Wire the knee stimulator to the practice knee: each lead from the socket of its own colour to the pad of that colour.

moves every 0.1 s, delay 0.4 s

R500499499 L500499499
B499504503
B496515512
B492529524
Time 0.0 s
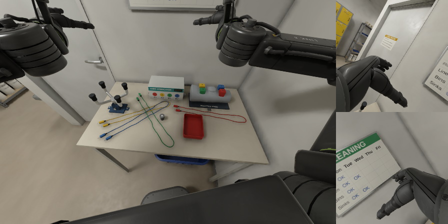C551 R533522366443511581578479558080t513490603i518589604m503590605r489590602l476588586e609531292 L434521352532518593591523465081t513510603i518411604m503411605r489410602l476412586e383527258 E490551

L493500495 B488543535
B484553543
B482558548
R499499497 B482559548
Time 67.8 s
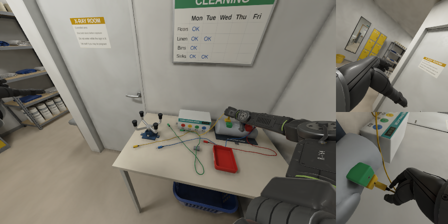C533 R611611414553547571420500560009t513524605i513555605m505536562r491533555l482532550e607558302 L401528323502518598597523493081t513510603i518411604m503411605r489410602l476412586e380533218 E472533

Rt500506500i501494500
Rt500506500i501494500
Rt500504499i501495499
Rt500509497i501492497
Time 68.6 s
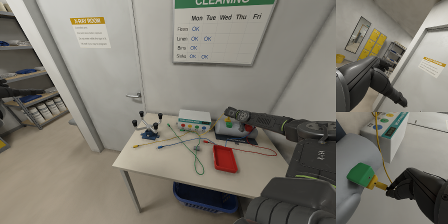C533 R611611414553547571420500560000t513535605i514544605m505536562r491533555l482532550e607558302 L401528323502518598597523493081t513510603i518411604m503411605r489410602l476412586e380533218 E472533

R500502498t502510496i498489495r500500498
R501505498t503512495i498488494m500500497r500500498l500500498
R501507498t503514494i498487493r500500498e496498505 Le501500501
R501508498t505515493i500484492m500500497r500500498l501501498
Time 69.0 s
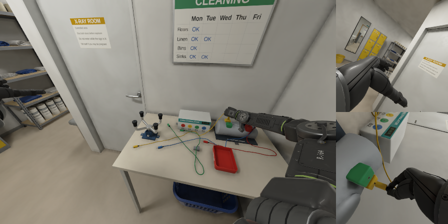C533 R610611414553547571420500560000t511538604i519542606m505536559r492534552l482533547e606558302 L401528323502518598597523493081t513510603i518411604m503411605r489410602l476412586e380534218 E472533

R501509498t506517492i500482491r500501498
R502510499t508518491i503480489m500500498l500501498
R502511499t509520490i504478487m500501498r500501499
R503512499r500501499
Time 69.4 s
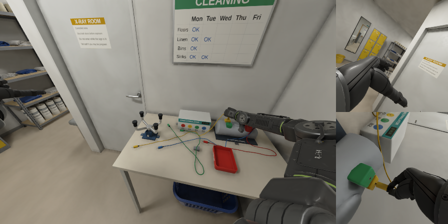C533 R611612414553547571420500560000t507541602i516541604m505537556r492534550l482534545e606557303 L401528323502518598597523493081t513510603i518411604m503411605r489410602l476412586e380533218 E472533

R503511498i504479488l500501499e493498507
R502509498r500501499
hold
hold
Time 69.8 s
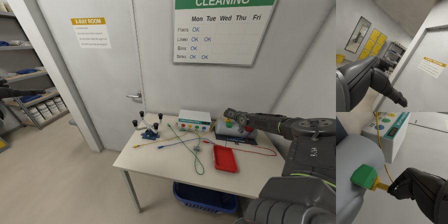C533 R611614414553547571420499560000t506542602i515539604m505538554r492535548l482535543e605557305 L401528324502518598597523493081t513510603i518411604m503411605r489410602l476412586e380533219 E472533

hold
hold
R502504498
R501500498t510518491
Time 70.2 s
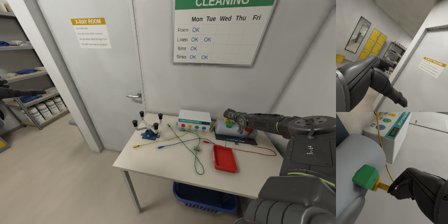C533 R611614415552547571420499560000t505542601i515540604m505538554r492536547l482535543e604556306 L401528324502518598597523493081t513510603i518411604m503411605r489410602l476412586e380533219 E472533

R501498498t509510496i502488494m500499501r500500501l500500501
R501497497t507492502i499505500m500499505r500499503l501498504e500496498
R500497497t507480503i498517501m500497506r500498507l501497505e499494500
R499495496t506478503i497519501m500499506r500499504l501498505e498491501
R493491490499500501500t506482502i498514502m500500505
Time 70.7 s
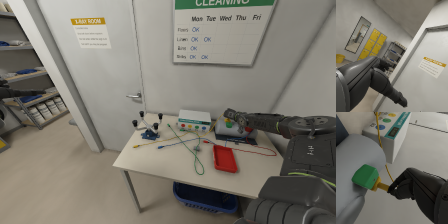C533 R611614414553547571420499560000t506543601i515539604m505538554r492536547l482535543e604556305 L401528324502518598597523493081t513510603i518411604m503411605r489410602l476412586e380533218 E472533

R486487483497500502500t501493501m500501503r500500502l500500502
R478481473495500504500t500499500i500501500
R471472460493500505500l500500501
R470466450r500500501
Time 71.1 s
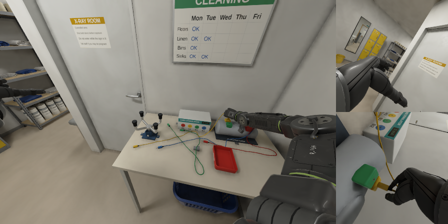C533 R610613413553547571420500560012t513522604i513557605m505536561r492534553l483533548e605554304 L401527323502518598597523493081t513510603i518411604m503411605r489410602l476412586e380533218 E472533

R473465448501501499500
R480472456506502495500
R488482471
R494491485504501496500
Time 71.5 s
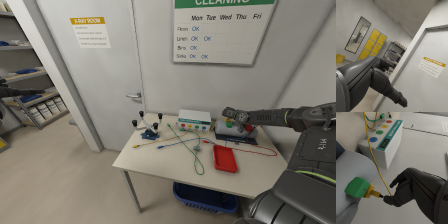C533 R601606404549553569419499559014t513520604i513558605m505537563r492534555l482533550e603537301 L401527323502518598597523493081t513510603i518411604m503411605r489410602l476412586e380533218 E472533

hold
hold
hold
hold
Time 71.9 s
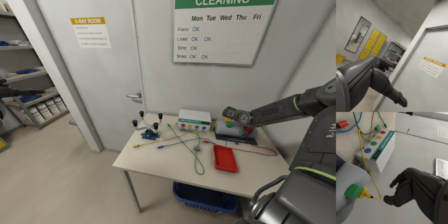C533 R597599394553548571420500560014t513521604i513558605m505537563r492534555l482533550e598522299 L401527323502518598597523493081t513510603i518411604m503411605r489410602l476412586e380533218 E472533

R499499498
R496503498499499502500e498501503
R489509497497498506500e502506502
R480517496495495511500e507513502
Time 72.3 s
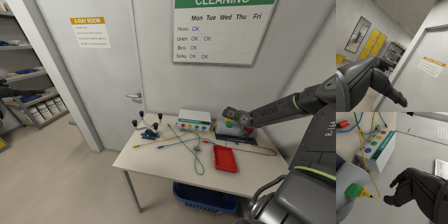C533 R596599394553547571420500560014t513521604i513558605m505537563r492534555l482533550e597521299 L401527323502518598597523493081t513510603i518411604m503411605r489410602l476412586e380533218 E472533

R468526493492493517500e514523500
R457534490490491522500e520532498
R447540486487489527500e524543497
R438542483484489530500e525553497
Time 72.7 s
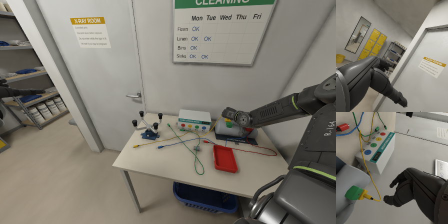C533 R594601393549551571419498558014t513521604i513558605m505537563r492534555l482533550e597522300 L401527323502518598597523493081t513510603i518411604m503411605r489410602l476412586e380533218 E472533

R431543480482488532500e525562495
R426540478480490532500
R424537478480492531500
R426533481480496529500
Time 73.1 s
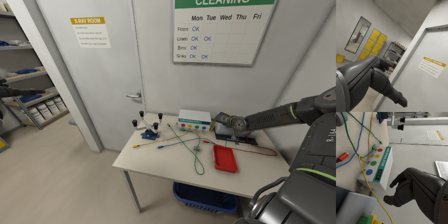C533 R579613390527569567416483551014t513521604i513558605m505537563r492534555l482533550e603533299 L401527323502518598597523493081t513510603i518411604m503411605r489410602l476412586e380533218 E472533

R429528487481501527500e501596492
R434522495482508525500e489600492
R441516504483517523500e477601492
R451510514485527522500e464598492
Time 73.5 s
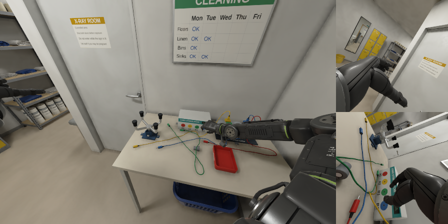C533 R556626383496586552420467549014t513521604i513558605m505537563r492534555l482533550e610555298 L401528323502518598597523493081t513510603i518411604m503411605r489410602l476412586e380533218 E472533

R461505522487536523500e453593492
R472500529488544525500e442587492
R483496532490551528500e432580492
R494494530491557531500e424572491
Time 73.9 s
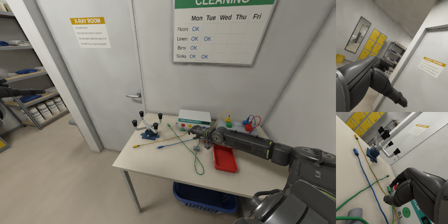C533 R536633383479591536436459565014t513521604i513558605m505537563r492534555l482533550e605585295 L401528323502518598597523493081t513510603i518411604m503411605r489410602l476412586e380533218 E472533

R503494525493561534500e419562490
R510496517495563535500e416551489
R515498509496563534500e416540489
R517501499498561532500e418530489
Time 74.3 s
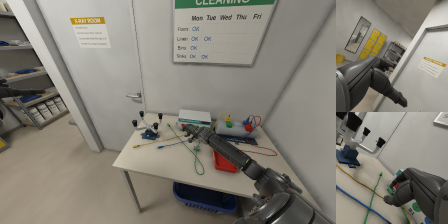C533 R529633392471588537487458590014t513521604i513558605m505537563r492534555l482533550e587610293 L401528323502518598597523493081t513510603i518411604m503411605r489410602l476412586e380533218 E472533

R517503491499558530500e423521489
R515505485500554526500
R512506481501548522500
R509506479501540517500
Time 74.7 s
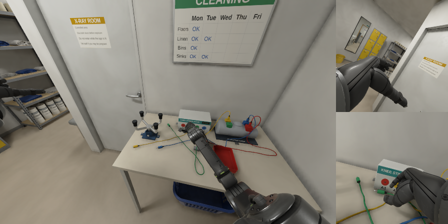C533 R532632397469580552558472577014t513521604i513558605m505537563r492534555l482533550e563625290 L401528323502518598597523493081t513510603i518411604m503411605r489410602l476412586e380533218 E472533

R507505480501532513500
R505503484501524509500
R503502489501515505500
hold
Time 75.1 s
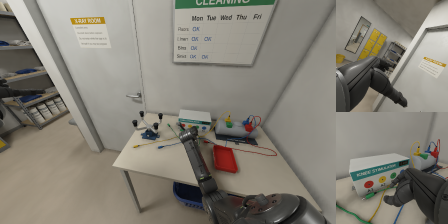C533 R537633393481573566593492536014t513521604i513558605m505537563r492534555l482533550e543628286 L401528323502518598597523493081t513510603i518411604m503411605r489410602l476412586e380533218 E472533

hold
R501500499500501500500
hold
hold
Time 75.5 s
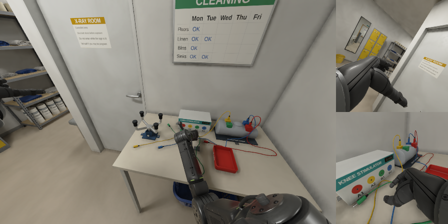C533 R538634389489571570599500515014t513521604i513558605m505537563r492534555l482533550e537628285 L401528323502518598597523493081t513510603i518411604m503411605r489410602l476412586e380533218 E472533

hold
hold
R502500500
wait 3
R502503506504500501500
R504506514508500502500
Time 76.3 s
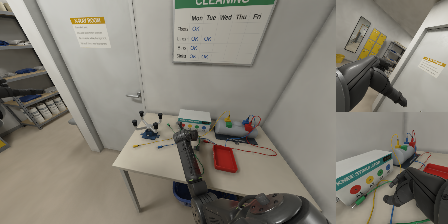C533 R539635389490571570599500515014t513521604i513558605m505537563r492534555l482533550e536628285 L401528323502518598597523493081t513510603i518411604m503411605r489410602l476412586e380533218 E472533

R506510523
R507512529503500501500
R507511529498500500500
R506509525494500499500
R504505515494501499500
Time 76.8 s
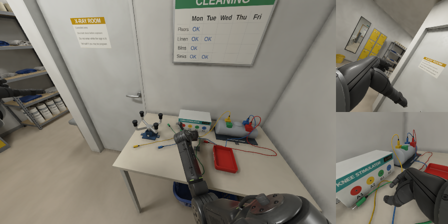C533 R539636392489568573599500514014t513521604i513558605m505537563r492534555l482533550e537628286 L401528323502518598597523493081t513510603i518411604m503411605r489410602l476412586e380533218 E472533

R503502507
hold
R501499500
hold
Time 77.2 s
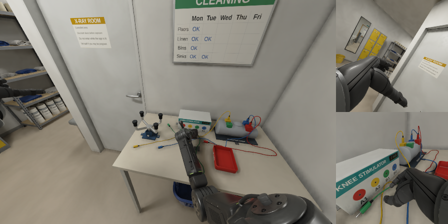C533 R541639400490569572599500514014t513521604i513558605m505537563r492534555l482533550e537624293 L401528323502518598597523493081t513510603i518411604m503411605r489410602l476412586e380533218 E472533

hold
R499501506t500503500i500498500
R498504513t500505500i500496500
R497507520i500496500
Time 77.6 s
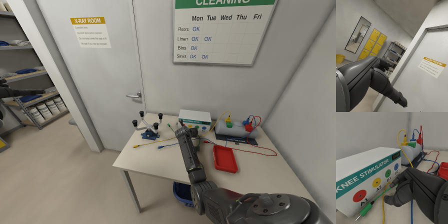C533 R541640402490571570599500514014t513521604i513558605m505537563r492534555l482533550e537624294 L401528323502518598597523493081t513510603i518411604m503411605r489410602l476412586e380533218 E472533

R497510522t500504500i500496500
R498513521t500504500i500496500
R498516518t500504500i501495500e502487519
R499517513t500504500i501495500e506490515
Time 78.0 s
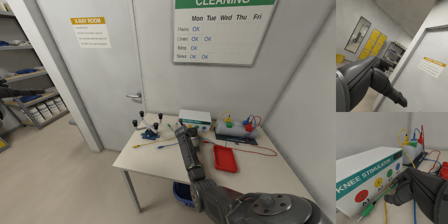C533 R541641405490571570599500513008t513525604i513555605m505537563r492534555l482533550e536622297 L401528323502518598597523493081t513510603i518411604m503411605r489410602l476412586e380533218 E472533

R501516507t500504500i501495500e509494510
R502511497t499504500i500495500e511500502
R502506488t499504500i500496500e514506494
R502503480t499505500i500496500e514512486
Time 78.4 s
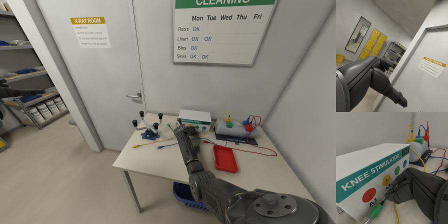C533 R540645411491571570599500513001t513529604i514549605m505537563r492534555l482533550e536618303 L401528323502518598597523493081t513510603i518411604m503411605r489410602l476412586e380533218 E472533

R502502475t498505500i501495499
R502501472t497505500i501495499
R502501471t497507499i501495498
R502501473t497506497i501494498m500500499
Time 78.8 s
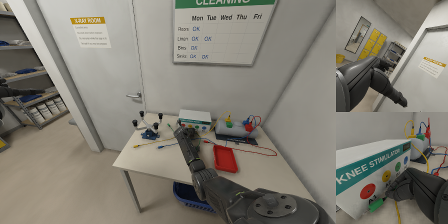C533 R540648409491570570599500513000t515534605i514545606m505537563r492534555l482533550e540619302 L401527323502518598597523493081t513510603i518411604m503411605r489410602l476412586e380533218 E472533

R502500477500499500500t498513496i502488496m500500497r500500498l500500498
R502498484499494499500i502488495
R502495492498488499500l501500498
R503490497497481499500t497507497i500494497l501500500
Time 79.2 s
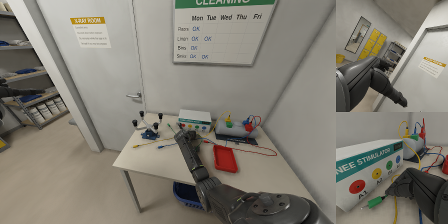C533 R540648402490570570599500514000t516535606i514543605m505537562r492534555l482533550e543624295 L401527323502518598597523493081t513510603i518411604m503411605r489410602l476412586e380533218 E472533

R503487500497476499500t496495499i499506500m500500502r500500501l500500501
R503486501497473498500t496486499i498513500r500500502e537498497
R503486501497471498500t498486499i498513500m500500502l500500501
R502488501497470498500l500500501
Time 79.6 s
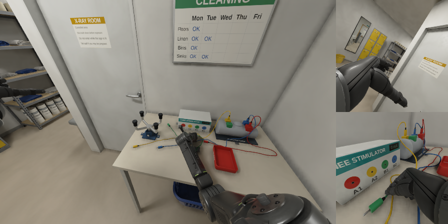C533 R541647398484572568597500523000t516536606i515543606m505537560r492534553l483533548e547626291 L401527323502518598597523493081t513510603i518411604m503411605r489410602l476412586e380533218 E472533

R502489500497471499500l500500501
R501490500497474499500
R501492499498478499500
hold
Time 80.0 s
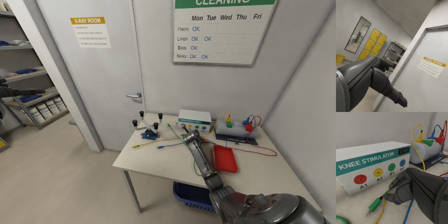C533 R541643398467575558587499550011t513522605i513556605m505537562r492534555l482533549e558626290 L401527323502518598597523493081t513510603i518411604m503411605r489410602l476412586e380533218 E472533

R501497499499492500500
hold
hold
hold
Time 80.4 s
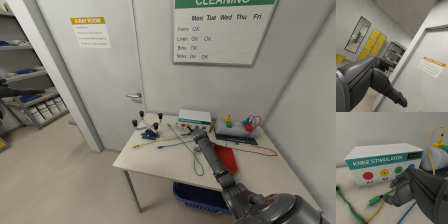C533 R540641398455576546572500570013t513521604i513557605m505537562r492534555l482533550e568623290 L401527323502518598597523493081t513510603i518411604m503411605r489410602l476412586e380533218 E472533

hold
R499485499501498500500
R498469498501494501500
R495448496504486505500e524485507
R492437493507476510500
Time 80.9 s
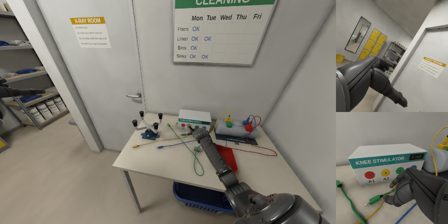C533 R541641398454577545570500572013t513521604i513557605m505537562r492534555l482533550e569622291 L401527323502518598597523493081t513510603i518411604m503411605r489410602l476412586e380533218 E472533

R489444490508467513500
R487462489508461514500
R487497491503458506500
R491528495500459496500
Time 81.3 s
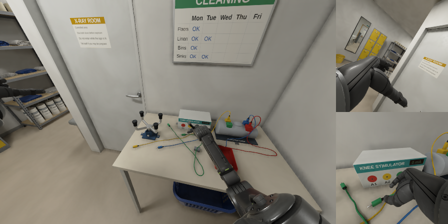C533 R540632398449575542564500577013t513521604i513557605m505537562r492534555l482533550e574619292 L401528323502518598597523493081t513510603i518411604m503411605r489410602l476412586e380533218 E472533

R503547504499462488500
R516551512499467486500
R523545516500475489500
R523535514500483493500
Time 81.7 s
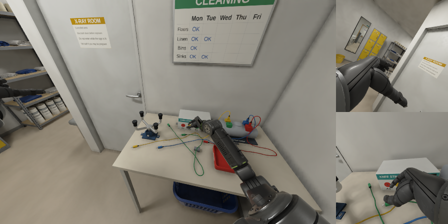C533 R534622394428566521529500596013t513521604i513557605m505537562r492534555l482533550e585611294 L401528323502518598597523493081t513510603i518411604m503411605r489410602l476412586e380533218 E472533

R515522509501491497500
hold
hold
hold
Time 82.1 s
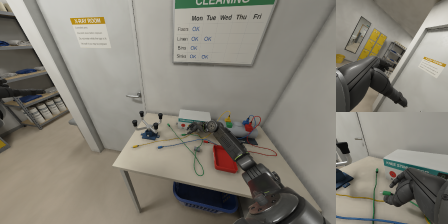C533 R538638397434575496495500600013t513521604i513558605m505537562r492534555l482533550e583605302 L401528323502518598597523493081t513510603i518411604m503411605r489410602l476412586e380533218 E472533

hold
hold
hold
hold
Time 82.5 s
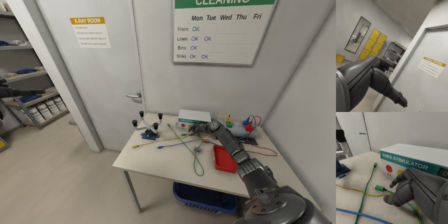C533 R541642398436576493489500599013t513521604i513558605m505537562r492534555l482533550e581605304 L401528323502518598597523493081t513510603i518411604m503411605r489410602l476412586e380533218 E472533

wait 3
R491501501
R482503504
R474508506
R471513507
R477516505
R484516502
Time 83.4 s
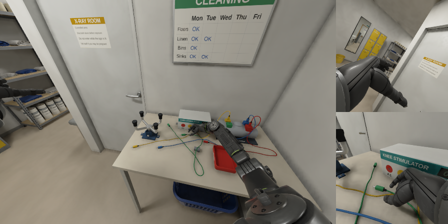C533 R539642399436576493490500599013t513521604i513558605m505537562r492534555l482533550e580605305 L401528323502518598597523493081t513510603i518411604m503411605r489410602l476412586e380533218 E472533

R492512500
hold
Rt499500500
Rt499503500i500497500
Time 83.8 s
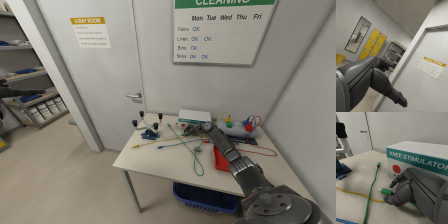C533 R532647401436576493489500599013t513521604i513558605m505537562r492534555l482533550e574607307 L401528323502518598597523493081t513510603i518411604m503411605r489410602l476412586e380533218 E472533

Rt499505500i500495500
Ri500495500
Rt498505500i500494500
Rt498506500i501494500
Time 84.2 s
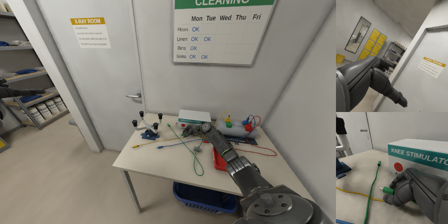C533 R531648402436576493490500599013t514521604i513557605m505537562r492534555l482533550e573607308 L401528323502518598597523493081t513510603i518411604m503411605r489410602l476412586e380533218 E472533

Ri501494500
Rt498507499i501494500
Rt497502499i500495500
Rt498512497i501491497
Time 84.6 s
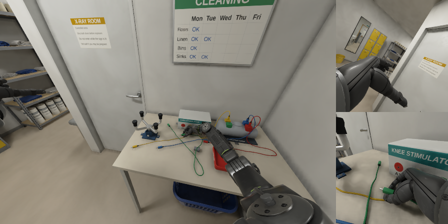C533 R531648402436576493490500599007t515523605i513550606m505537562r492534555l482533550e573607308 L401528323502518598597523493081t513510603i518411604m503411605r489410602l476412586e380533218 E472533

Rt499520494i503484493m500500497r500500498l500500498
Rt500527491i504479490l501500498
Rm500500497r500500497l501500498
Ri502480490m500500497l501500498
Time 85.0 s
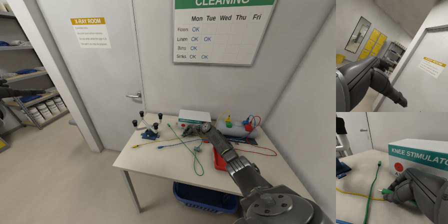C533 R531648402436576493490500599004t515524605i514546606m505537562r492534555l482533550e573607308 L401528324502518598597523493081t513510603i518411604m503411605r489410602l476412586e380533218 E472533

Rr499500498l500500498
Rm500500497r499500498l500500498
hold
Rm500500498r500500498l500500498
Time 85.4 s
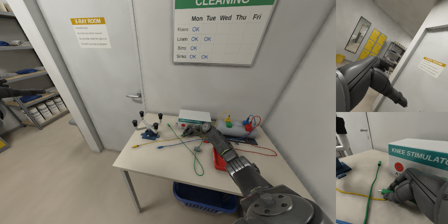C533 R531648402436576493490500599002t515526606i514545606m505537558r492534552l483533547e573607308 L401528323502518598597523493081t513510603i518411604m503411605r489410602l476412586e380533218 E472533

R501500498m500500498r500501498
R505490496504500500500
R511478493510499501500
R522463487521498502500m500501499r500501499l500501499
R532452480532497503500
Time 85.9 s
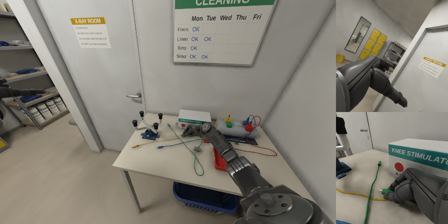C533 R531648402436576494490500599002t515526606i514545606m505537555r492534550l482533545e573607308 L401528323502518598597523493081t513510603i518411604m503411605r489410602l476412586e380533218 E472533

R538445475540496501500
R542442474545496498500
R543443475546497493500t502525491r500501499l500501499
R544445478546499488500
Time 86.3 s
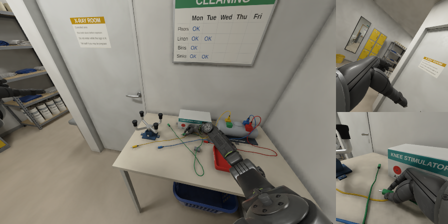C533 R535642399435576502489488599002t514526605i514546606m505537553r492535548l482533544e581609300 L401528323502518598597523493081t513510603i518411604m503411605r489410602l476412586e380533217 E472533

R546449484544500482500
R549453490541501476500
R553460496537502470500
R557468500532503464500
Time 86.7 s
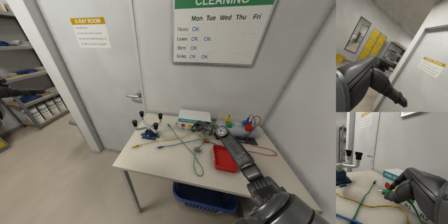C533 R547625394436570533484446583002t514526606i514546606m505538553r492536547l482534543e588614286 L401527323502518598597523493081t513510603i518411604m503411605r489410602l476412586e380533218 E472533

R561477503525503460500
R564483506519503457500
R566487507512503454500
R566489507506503453500
